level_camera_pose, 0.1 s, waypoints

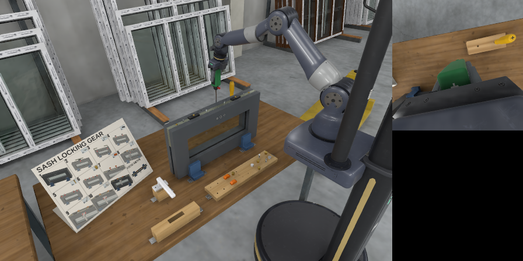R 74 595 1356, -17 97 17, 72 0 70, 42. Base. Camera 1629, -3 57 82, 100 6 0
R518649589483597517572500570042 B500500500

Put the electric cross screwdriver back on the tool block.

R529658613484597519576500565032 B500501500
